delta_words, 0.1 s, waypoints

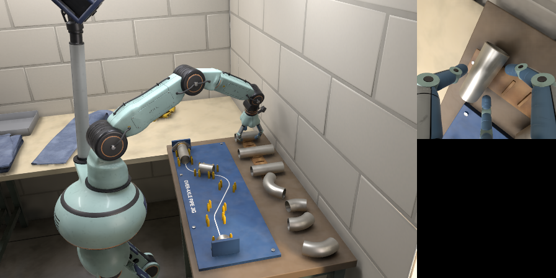R 155 828 1628, -7 94 34, 18 35 -92, 70, tips 0 -43 147, 37 21 147, -37 21 147. Base. Camera 861, -2 46 89, 100 4 0

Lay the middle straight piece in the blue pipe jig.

R down 10 away 4 tipright 1 open 1t500500500i500500500m500500500 B500500500
